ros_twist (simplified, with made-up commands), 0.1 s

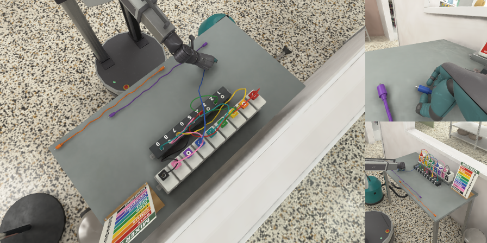R 605 251 2, -30 42 -86, 81 59 0, 8, tips 18 29 104, 18 67 105, 6 36 86, -8 31 78, -19 32 71. Base. Camera 1008 -258 948, -20 18 -96, 61 79 2

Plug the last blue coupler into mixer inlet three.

twist: {linear: {x: -0.001, y: 0.001, z: -0.012}, angular: {x: 0.00, y: 0.00, z: 0.00}}
gripper: {position: 0.008}
thumb: {thumb_x: 0.000, thumb_y: 0.000, thumb_z: 0.000}
index: {index_x: 0.000, index_y: 0.000, index_z: 0.000}
middle: {middle_x: 0.000, middle_y: 0.000, middle_z: 0.000}
ring: {ring_x: 0.000, ring_y: 0.000, ring_z: 0.000}
little: {little_x: 0.000, little_y: 0.000, little_z: 0.000}
cmd_vel: {linear: {x: 0.000, y: 0.000}, angular: {z: 0.00}}
